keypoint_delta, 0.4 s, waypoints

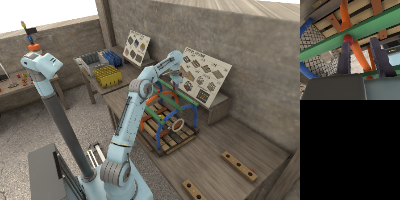R 113 647 1015, -1 100 0, 32 0 -95, 32. Base. Camera 950, -5 60 80, 100 8 0

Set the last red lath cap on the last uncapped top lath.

R511481495499501499500501499
